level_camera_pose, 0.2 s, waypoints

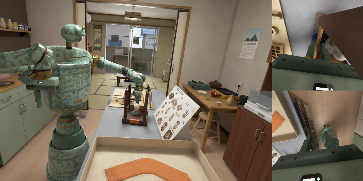R -365 285 609, 0 100 0, -100 0 -4, 40. L 45 476 1136, -1 100 -7, -11 -7 -99, 20. Base. Camera 1405, 2 30 95, 100 -7 0
R409571402500600500400500496040 L511619534499600493489493401020 B500500500

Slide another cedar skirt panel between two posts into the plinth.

L511616534
